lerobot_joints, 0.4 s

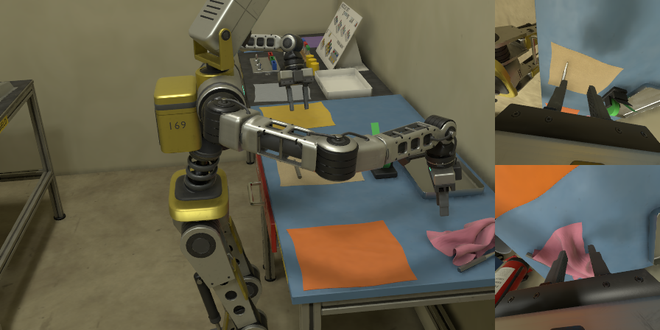R joints 83 42 -84 70 81 -82 40, 574 -295 971, 13 0 -99, 21 98 3, 40. L joints 73 93 -69 128 113 -77 -51, 308 282 1044, 3 -42 -91, 100 9 0, 38. Torso joints 459. Base. Camera 41 -1479 1713, 4 90 -44, 100 -8 -6
{"right_j1.pos": 82.6, "right_j2.pos": 42.4, "right_j3.pos": -84.2, "right_j4.pos": 69.7, "right_j5.pos": 81.3, "right_j6.pos": -82.1, "right_j7.pos": 39.5, "right_grip.pos": 36, "left_j1.pos": 72.7, "left_j2.pos": 92.9, "left_j3.pos": -68.6, "left_j4.pos": 128.1, "left_j5.pos": 112.7, "left_j6.pos": -76.8, "left_j7.pos": -51.4, "left_grip.pos": 35, "t1.pos": 459.0, "forward.pos": 0.0, "left.pos": 0.0, "turn_left.pos": 0.0}

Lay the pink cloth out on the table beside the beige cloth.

{"right_j1.pos": 82.7, "right_j2.pos": 40.4, "right_j3.pos": -84.4, "right_j4.pos": 65.8, "right_j5.pos": 84.5, "right_j6.pos": -88.2, "right_j7.pos": 35.7, "right_grip.pos": 36, "left_j1.pos": 72.7, "left_j2.pos": 92.9, "left_j3.pos": -68.5, "left_j4.pos": 128.1, "left_j5.pos": 112.7, "left_j6.pos": -76.8, "left_j7.pos": -51.4, "left_grip.pos": 35, "t1.pos": 459.0, "forward.pos": -0.1, "left.pos": -0.1, "turn_left.pos": 0.0}
